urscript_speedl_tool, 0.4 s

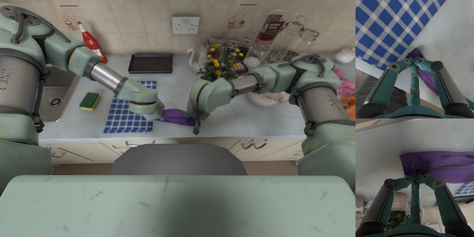R 80 510 315, 1 94 33, -78 -21 59, 1, tips 0 -8 146, 8 6 146, -6 6 146. L -98 520 327, 1 92 39, 26 -38 89, 0, tips 0 5 147, 1 -5 145, -10 -5 146. Base. Head 0 60. Camera 1482, 0 87 50, 100 0 0

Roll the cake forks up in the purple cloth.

speedl(in_tool([0.037, -0.026, 0.014, -0.13, -0.16, 0.00]), a=5) # right
rq_move(171) # right
set_thumb([0.000, 0.000, 0.000]) # right
set_index([0.000, 0.000, 0.000]) # right
set_middle([0.000, 0.000, 0.000]) # right
speedl(in_tool([-0.007, -0.026, 0.015, -0.03, 0.01, 0.00]), a=5) # left
rq_move(211) # left
set_thumb([0.000, 0.000, 0.000]) # left
set_index([0.000, 0.000, 0.000]) # left
set_middle([0.000, 0.000, 0.000]) # left
set_base([0.000, 0.000, 0.000])
set_head([0.00, 0.00])
